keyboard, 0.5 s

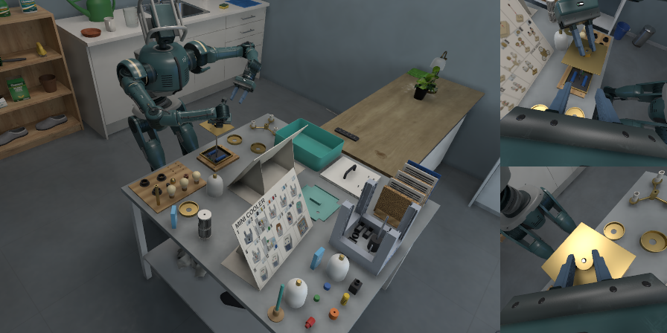R -94 966 1515, -15 71 69, 99 7 15, 31. L -5 905 1659, -41 64 -64, -84 0 54, 45. Base. Camera 1193, 5 63 77, 100 -8 0

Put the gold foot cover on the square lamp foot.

R> a3 f57 i1 l3 x30
